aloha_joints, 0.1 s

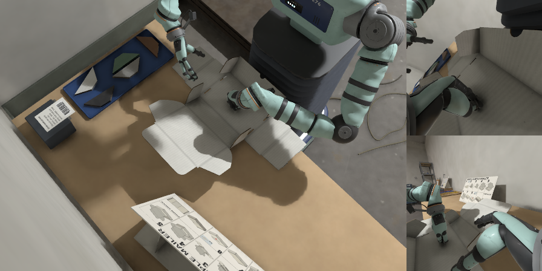R joints 19 69 -28 116 122 -44 16, 392 -176 930, -29 69 -66, 89 45 8, 81, tips 13 -11 103, 18 89 104, 4 90 105. L joints 48 28 -58 104 84 -83 2, 367 -10 812, 1 14 -99, 3 99 14, 0, tips 11 -41 101, 17 -35 103, 4 -40 103. Torso joints 257. Base. Camera 978 390 2194, -30 -27 -92, -69 73 1
[0.832, 0.494, -1.006, 1.812, 1.466, -1.450, 0.043, 0.00, 0.011, -0.041, 0.101, 0.017, -0.035, 0.103, 0.004, -0.040, 0.103, 0.339, 1.207, -0.492, 2.030, 2.130, -0.766, 0.271, 1.00, 0.013, -0.011, 0.103, 0.018, 0.089, 0.104, 0.004, 0.090, 0.105, 0.257, 0.000, 0.000, 0.000]

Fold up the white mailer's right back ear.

[0.823, 0.493, -1.008, 1.799, 1.458, -1.442, 0.027, 0.01, 0.018, -0.071, 0.080, 0.015, -0.016, 0.090, 0.004, -0.029, 0.097, 0.253, 0.987, -0.375, 1.952, 2.066, -0.745, 0.653, 1.00, 0.013, -0.011, 0.103, 0.018, 0.089, 0.105, 0.004, 0.090, 0.105, 0.256, 0.000, 0.000, 0.000]
